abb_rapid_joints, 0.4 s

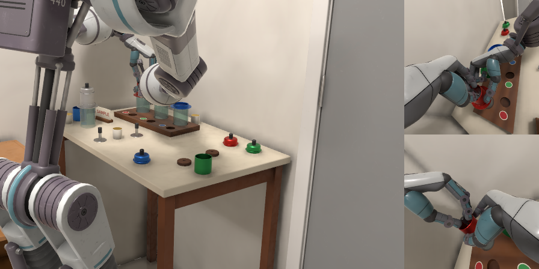R joints 66 -17 -74 34 -32 -20 163, 856 433 116, 32 87 -37, 94 -35 -1, 30, tips 21 21 153, 23 88 155, 9 56 79. L joints 72 36 -37 41 84 -78 -71, 856 441 159, -1 0 -100, -48 88 1, 11, tips 21 -42 153, 34 -73 154, 9 -74 154. Torso joints 542. Base. Camera -803 -813 581, 82 48 -30, 51 -86 4
T_ROB_R: MoveAbsJ [66.2,-16.9,-74.0,34.1,-31.7,-20.2,162.8], vmax, fine, tool0;
T_ROB_R: g_MoveTo 30.3;
T_ROB_R: Set_thumb [21.5,21.4,153.1];
T_ROB_R: Set_index [22.6,88.2,154.9];
T_ROB_R: Set_middle [8.6,56.0,78.7];
T_ROB_L: MoveAbsJ [72.2,35.8,-37.3,41.4,83.9,-78.2,-71.0], vmax, fine, tool0;
T_ROB_L: g_MoveTo 11.4;
T_ROB_L: Set_thumb [21.5,-41.7,153.0];
T_ROB_L: Set_index [33.7,-73.4,154.3];
T_ROB_L: Set_middle [9.2,-73.6,154.3];
Set_torso [542.0];
Set_base [0.0,0.0,0.0];

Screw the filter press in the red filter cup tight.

T_ROB_R: MoveAbsJ [66.1,-17.2,-73.9,33.1,-32.6,-19.6,163.4], vmax, fine, tool0;
T_ROB_R: g_MoveTo 15.6;
T_ROB_R: Set_thumb [20.2,35.5,151.1];
T_ROB_R: Set_index [24.2,74.9,151.5];
T_ROB_R: Set_middle [8.6,56.1,78.8];
T_ROB_L: MoveAbsJ [61.5,41.7,-33.3,63.5,67.7,-64.1,-27.3], vmax, fine, tool0;
T_ROB_L: g_MoveTo 14.5;
T_ROB_L: Set_thumb [21.3,-41.0,153.0];
T_ROB_L: Set_index [33.7,-75.7,154.5];
T_ROB_L: Set_middle [8.8,-76.0,154.6];
Set_base [0.0,0.2,0.0];
